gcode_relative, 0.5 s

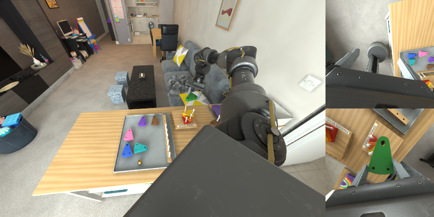R 403 -683 238, -2 18 -98, 99 13 0, 67. L 450 299 429, 0 0 -100, 44 -90 0, 110. Base. Head -45 45. Camera 108 -58 754, 50 -50 -71, -71 -71 0

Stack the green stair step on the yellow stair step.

T1 G91 G1 X-0.3 Y0.1 Z-8.3 A0.0 B0.0 C0.0 S50.9
